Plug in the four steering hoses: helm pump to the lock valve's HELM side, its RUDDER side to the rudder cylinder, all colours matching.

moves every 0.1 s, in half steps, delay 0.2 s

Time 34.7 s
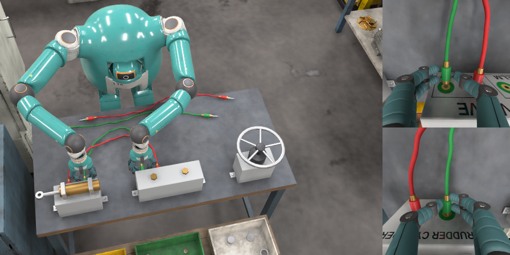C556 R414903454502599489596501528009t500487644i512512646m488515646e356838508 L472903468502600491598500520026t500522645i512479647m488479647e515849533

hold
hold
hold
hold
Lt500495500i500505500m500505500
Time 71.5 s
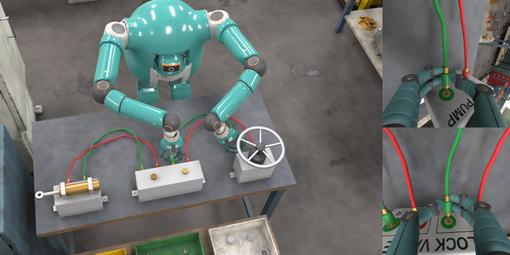C556 R502903481504599490597499524009t500488644i512513646m488516646e433841518 L576903498559581503580441512009t500513644i512488646m488486646e585834553

R507500471 L506500473
R505500472497500499500 L507500471
R505498465 L507500466
R507500460 L509502461
L507502466
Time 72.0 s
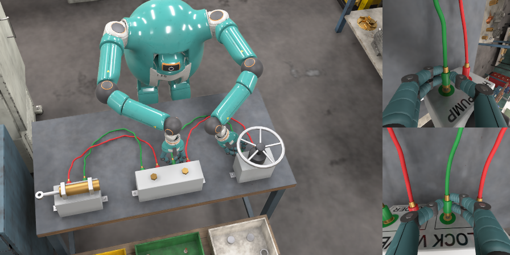C556 R503903478504600491597499524009t500488644i512513646m488516646e436842518 L576903495559581504580441511009t500513644i512487646m488486646e582836551

hold
R502498488 L502500488
R500498496 L500500496
R498498501 L498500501e506488504
R498498505 L498500505e503490503
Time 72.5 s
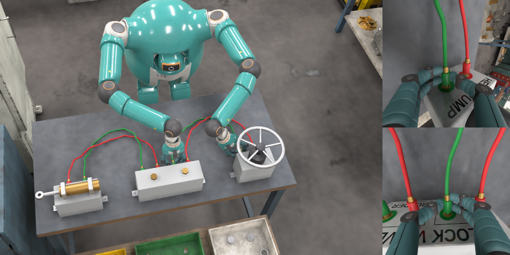C556 R504903475504599490597499524009t500488644i512513646m488516646e438842518 L577903492559581504580441511009t500513644i512488646m488486646e581836550

hold
L497500503
hold
hold
Rt500525485i500479490m500479491 Lt500475486i500520491m500522490
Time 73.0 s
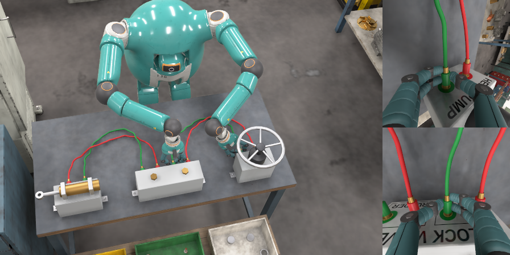C556 R504903475504599489597499524009t500488644i512513646m488516646e436842518 L577904492559581503580441512009t500513644i512488646m488486646e582835551

Rt500507495i500496497m500495497 Lt500493495i500503497m500505496
Rt500484501i500516501m500513501 Lt500515501i500484501m500485500
Rt500475502i500523501m500520501 Lt500523502i500477501m500478500
Rt500474502i500523501m500520501 Lt500525502i500477501m500477501
Rt500486500i500512500m500511500 Lt500513500i500487500m500488500
Rt500496500 Lt500504500i500495500m500496500
hold
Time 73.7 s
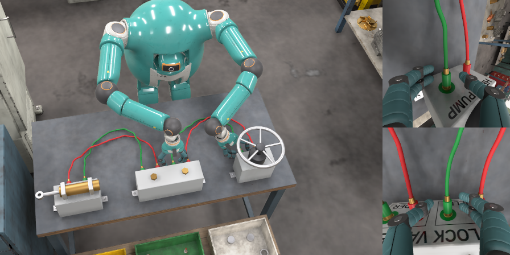C556 R504902476504599489597498524054t500464646i512534647m488535647e436842518 L576903493559581503580441511054t500536646i512466647m488465647e582835551

Rt500501500
hold
R498492505 L495492504
R497478512 L484480509
R492458527 L477462523499500503500
R489442546 L475446543497498508500
R486432563e464456507 L482434564494496516500
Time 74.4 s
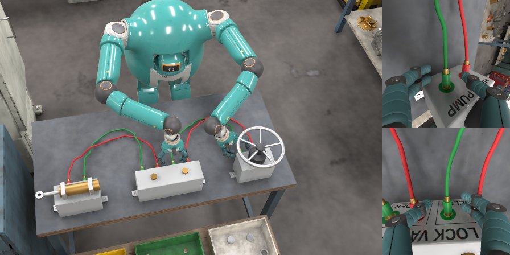C556 R503901477504599489597499524056t500463646i512536647m488536647e435841518 L575902494559581503580441511057t500538646i512463647m488464646e582833551

R484434574e460456508 L491430576492494521500
R484438574501498502500e467460510 L498434577492494523500
R485448565 L501444569493494520500
R489456550 L501452552496496515500
R492474536 L500470535498496510500
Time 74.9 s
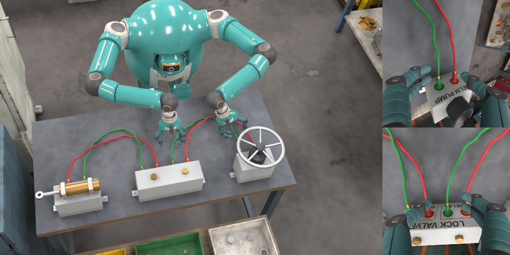C556 R499884494504599489597499525056t500463646i512536647m488536647e425831520 L571885511547588499587454517057t500538646i512463647m488464646e596822562

R495482519500500500500 L500482520499498507500
R498490510 L498490512
R500496504 L501494506
hold
R500500500 L500500500
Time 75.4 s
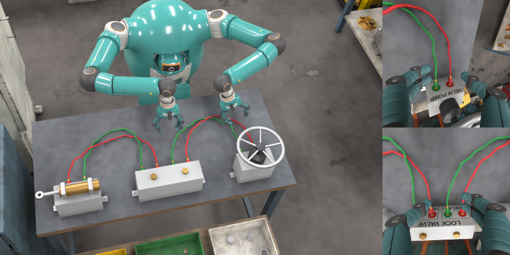C556 R497877503504599488597499525056t500463646i512536647m488536647e422826521 L571877519538592497591463521057t500538646i512463647m488464646e604817570

hold
hold
hold
hold
hold
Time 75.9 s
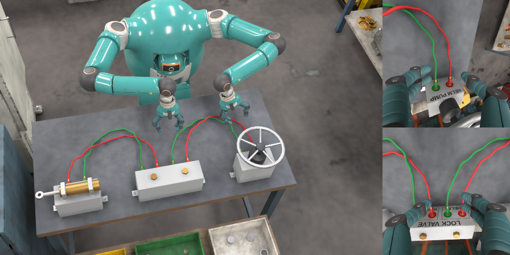C556 R497876503504599489597499525056t500463646i512536647m488536647e422826521 L571877520538592497591463521057t500538646i512463647m488464646e604817570

hold
hold
hold
hold
hold
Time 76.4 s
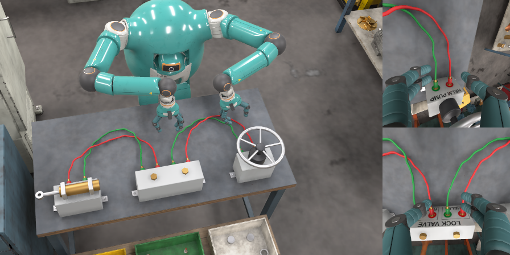C556 R497877503504599489597499525056t500463646i512536647m488536647e422826521 L571877520538592498591463521057t500538646i512463647m488464646e604817570

done
